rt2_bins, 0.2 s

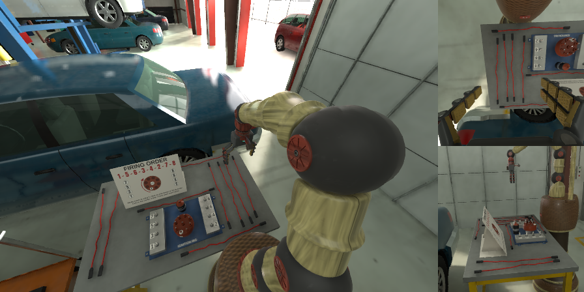R 490 -94 415, 0 0 -100, 0 100 0, 132. Base. Camera 53 164 1013, 66 -23 -71, -32 -95 0

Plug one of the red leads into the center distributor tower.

0 137 126 121 128 127 118 77 128 128 128
